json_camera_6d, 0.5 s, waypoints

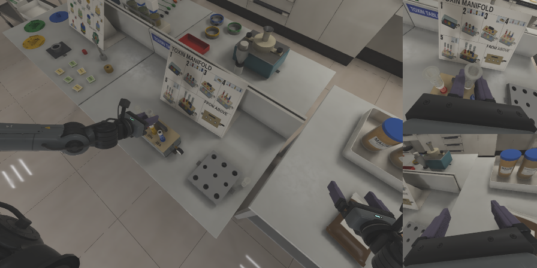R 441 172 537, 24 -43 87, 96 26 -14, 94. L -196 -68 726, 47 -34 81, 82 51 -26, 24. Base. Head 29 63. Camera 836, 0 -46 -89
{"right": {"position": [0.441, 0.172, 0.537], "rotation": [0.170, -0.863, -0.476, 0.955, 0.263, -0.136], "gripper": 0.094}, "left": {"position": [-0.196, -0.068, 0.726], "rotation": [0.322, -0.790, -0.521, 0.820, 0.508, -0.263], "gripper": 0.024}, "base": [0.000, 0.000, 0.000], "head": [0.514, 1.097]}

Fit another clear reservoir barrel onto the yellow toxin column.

{"right": {"position": [0.440, 0.172, 0.537], "rotation": [0.165, -0.863, -0.478, 0.957, 0.258, -0.135], "gripper": 0.094}, "left": {"position": [-0.215, -0.070, 0.735], "rotation": [0.323, -0.789, -0.522, 0.821, 0.508, -0.260], "gripper": 0.018}, "base": [0.000, 0.000, 0.000], "head": [0.530, 1.100]}
